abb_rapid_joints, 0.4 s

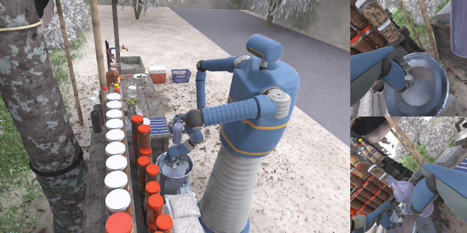R joints 63 55 41 108 -76 64 43, 494 -203 495, 33 91 -26, 94 -34 0, 78, tips 26 20 198, 36 123 199, 7 124 199, -22 123 194. L joints 82 5 36 103 23 65 -40, 524 29 341, 0 -1 -100, -100 0 0, 25, tips 26 -48 198, 41 -96 199, 10 -102 199, -19 -68 90. Torso joints 674. Camera 682 1306 1624, -9 -83 -55, -100 6 7
T_ROB_R: MoveAbsJ [63.2,54.6,40.6,108.4,-76.4,63.6,43.2], vmax, fine, tool0;
T_ROB_R: g_MoveTo 77.7;
T_ROB_R: Set_thumb [25.5,20.2,197.9];
T_ROB_R: Set_index [36.3,123.1,199.3];
T_ROB_R: Set_middle [6.8,124.5,199.4];
T_ROB_R: Set_ring [-22.2,123.2,193.5];
T_ROB_L: MoveAbsJ [81.7,4.5,35.9,102.8,23.3,64.7,-39.9], vmax, fine, tool0;
T_ROB_L: g_MoveTo 24.5;
T_ROB_L: Set_thumb [26.3,-48.5,197.6];
T_ROB_L: Set_index [41.3,-95.7,199.4];
T_ROB_L: Set_middle [10.2,-102.2,198.8];
T_ROB_L: Set_ring [-18.6,-68.3,90.5];
Set_torso [673.7];

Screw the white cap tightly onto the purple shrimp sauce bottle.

T_ROB_R: MoveAbsJ [63.4,54.7,40.5,108.6,-76.4,63.5,43.1], vmax, fine, tool0;
T_ROB_R: g_MoveTo 63.1;
T_ROB_R: Set_thumb [31.0,52.0,193.7];
T_ROB_R: Set_index [36.8,107.6,197.1];
T_ROB_R: Set_middle [7.2,116.1,197.5];
T_ROB_R: Set_ring [-21.3,118.5,192.9];
T_ROB_L: MoveAbsJ [89.2,5.3,44.2,111.8,38.6,76.0,-36.7], vmax, fine, tool0;
T_ROB_L: g_MoveTo 8.6;
T_ROB_L: Set_thumb [30.3,-78.6,187.0];
T_ROB_L: Set_index [39.4,-80.2,193.9];
T_ROB_L: Set_middle [10.2,-88.7,193.3];
T_ROB_L: Set_ring [-18.6,-68.8,90.0];
Set_torso [674.7];
